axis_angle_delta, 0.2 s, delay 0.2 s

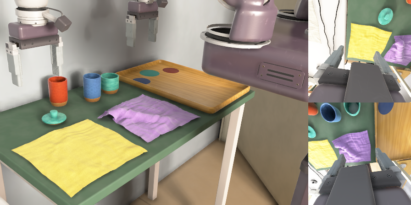R 487 -37 226, -1 0 -100, 0 -100 0, 94. L 458 364 208, -1 0 -100, 0 -100 0, 94. Base. Camera -194 759 480, 56 -72 -41, -77 -63 6

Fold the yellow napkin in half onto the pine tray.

right position: -0.5 0.5 0.3; rotation: -0.51 -0.82 0.25 0.3
left position: -0.6 0.5 0.1; rotation: -0.62 -0.75 0.22 0.3
base: 0.0 0.0 0.0
